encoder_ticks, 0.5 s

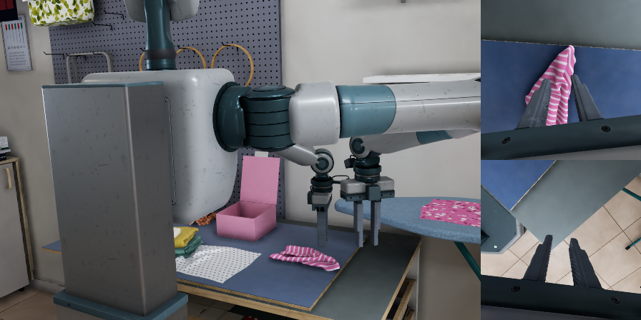R joints 96 61 -118 128 78 -71 29, 455 -323 192, 0 0 -100, 63 -78 0, 30. L joints 83 -9 -114 59 95 -66 -9, 636 -134 100, 1 0 -100, -98 -22 -1, 36. Torso joints 744. Base. Camera -723 -638 657, 85 50 -20, 50 -87 -4
3144,2743,708,3504,2935,1242,2379,30,2989,1947,745,2718,3133,1299,1946,36,744,0,0,2048

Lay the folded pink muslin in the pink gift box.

3144,2743,708,3504,2935,1242,2378,30,3029,2029,724,2850,3124,1322,2257,36,744,0,0,2048
